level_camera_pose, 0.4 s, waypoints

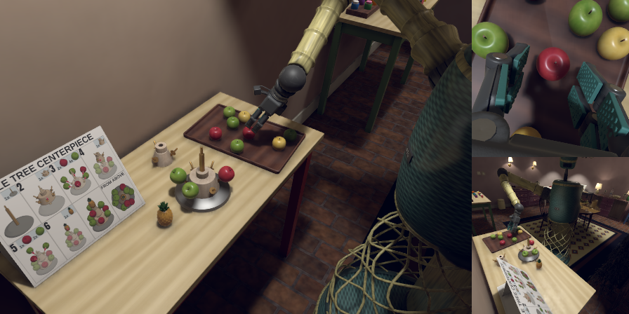R 101 772 1103, -44 88 19, 42 1 91, 56. Camera 866, 2 65 76, 100 -3 0
R525693526456588519542501591056

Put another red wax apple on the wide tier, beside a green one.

R525696527457588520542499591056
